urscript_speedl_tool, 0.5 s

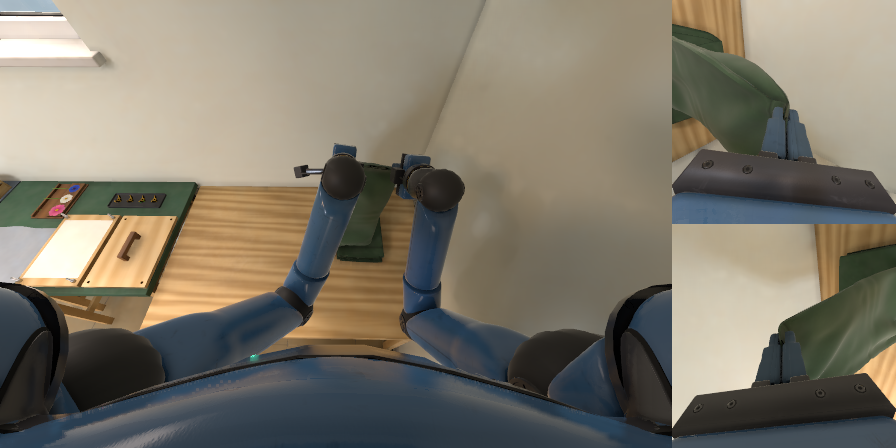R 164 446 457, -9 57 82, -7 82 -58, 6. L 14 431 470, 1 58 82, 14 -81 57, 6. Base. Head 0 57. Camera 1755, 0 84 54, 100 0 0

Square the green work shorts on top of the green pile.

speedl(in_tool([0.008, 0.012, 0.069, -0.04, 0.01, -0.01]), a=5) # right
rq_move(246) # right
speedl(in_tool([-0.002, -0.014, 0.071, 0.04, -0.01, -0.03]), a=5) # left
rq_move(245) # left
set_base([0.000, 0.000, 0.000])
set_head([0.00, 0.00])
